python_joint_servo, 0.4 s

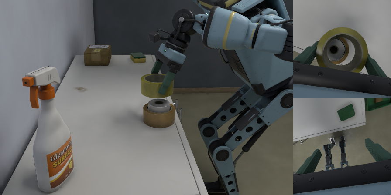R joints 151 41 -81 104 -59 110 -109, 424 -189 333, 0 0 -100, 0 -100 0, 110. L joints 90 89 -53 123 75 -78 46, 465 458 119, 41 9 -91, 19 -98 -1, 102. Torso joints 347. Camera 570 1347 453, -7 -92 -39, -100 8 1
right.servo_j([2.643, 0.712, -1.418, 1.817, -1.033, 1.928, -1.907])
right.gripper.move(0.110)
left.servo_j([1.574, 1.556, -0.927, 2.149, 1.301, -1.361, 0.803])
left.gripper.move(0.102)
torso.move(0.347)

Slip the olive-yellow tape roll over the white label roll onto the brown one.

left.servo_j([1.541, 1.596, -0.948, 2.123, 1.300, -1.290, 0.762])
left.gripper.move(0.092)
